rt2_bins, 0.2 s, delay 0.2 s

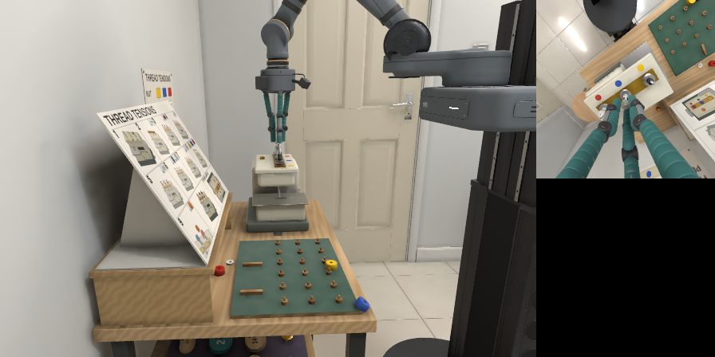R 510 -210 253, 0 0 -100, -13 99 0, 17. Base. Camera 561 832 413, -2 -96 -26, -100 2 -2

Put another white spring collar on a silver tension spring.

0 128 128 125 128 128 101 236 128 128 128
